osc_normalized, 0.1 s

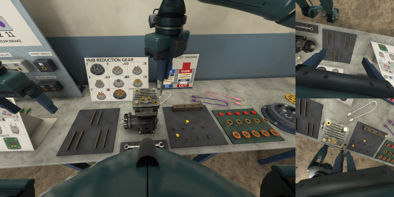R 386 -51 1144, 0 -1 -100, 59 -80 1, 12. L 301 357 1079, 0 0 -100, 0 100 0, 110. Base. Head 0 46. Camera 110 0 1322, 70 0 -72, 0 -100 0

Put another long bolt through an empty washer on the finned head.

[-0.013, 0.021, -0.049, 0.004, 0.001, 0.035, 1.00, 0.000, 0.000, 0.000, 0.000, 0.000, 0.000, -0.99, 0.000, 0.000, 0.000, 0.000, 0.000]
